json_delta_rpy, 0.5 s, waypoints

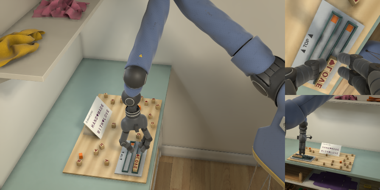R 555 -440 878, -7 5 -100, -98 16 7, 20, tips 0 -23 176, 15 19 177, -15 22 179. Base. Camera 1017 576 1920, -36 -74 -57, -90 43 1

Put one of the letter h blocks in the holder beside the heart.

{"arm": {"position": {"x": -23.8, "y": -190.8, "z": 4.2}, "rotation": {"roll": -1.0, "pitch": -0.9, "yaw": -4.3}, "grip": 0.14, "thumb": {"thumb_x": 0.0, "thumb_y": -0.7, "thumb_z": 0.5}, "index": {"index_x": 0.0, "index_y": 3.0, "index_z": 1.0}, "middle": {"middle_x": 0.0, "middle_y": 0.4, "middle_z": 0.0}}}
